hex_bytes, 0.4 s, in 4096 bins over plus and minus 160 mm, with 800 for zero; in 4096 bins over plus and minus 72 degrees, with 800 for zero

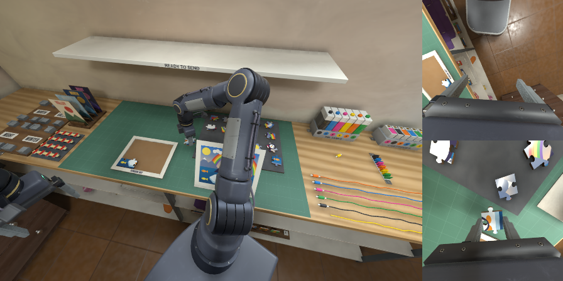R -114 612 539, 0 100 0, 39 0 -92, 44. L -425 435 129, 0 100 0, -60 0 -80, 110. Base. Head -53 49. Camera 675, 0 75 66, 100 0 0

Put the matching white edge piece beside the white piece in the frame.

2548558057FE807997AE8800800800800800800000800800800800800
